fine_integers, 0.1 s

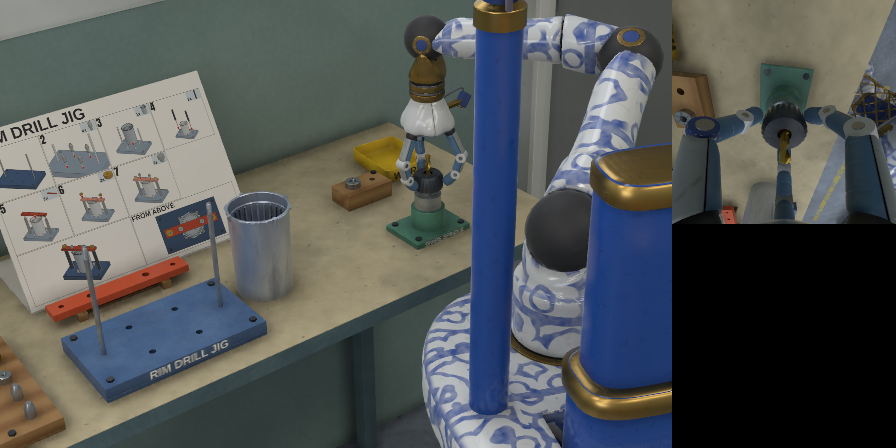R 487 69 107, -1 -1 -100, -100 1 1, 54, tips 0 -35 145, 29 17 145, -31 18 146. Base. Camera -1132 553 982, 85 -17 -50, -22 -98 -5
48664,6910,10734,21992,-22321,8,5409,0,-3523,14544,2936,1715,14522,-3098,1813,14594,0,0,0

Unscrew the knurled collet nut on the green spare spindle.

48691,6881,10739,15569,-27218,25,5856,0,-3677,14594,3180,1857,14572,-3192,1911,14593,-14,7,2
